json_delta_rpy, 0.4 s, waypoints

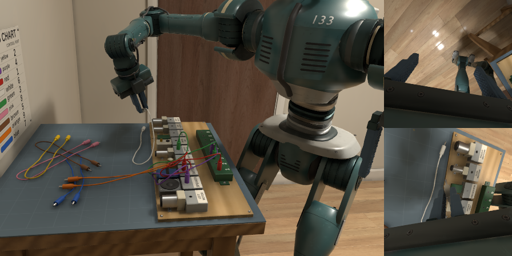R 273 -386 122, -40 -6 -91, -90 20 38, 10. L 379 334 227, 0 0 -100, 0 -100 0, 110. Base. Camera 862 368 444, -68 -63 -37, -69 72 5

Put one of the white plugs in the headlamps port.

{"right": {"position": {"x": 31.6, "y": 79.9, "z": 10.1}, "rotation": {"roll": 34.9, "pitch": -8.0, "yaw": 9.7}, "grip": 0.00}, "left": {"position": {"x": -0.2, "y": -0.2, "z": 0.3}}}
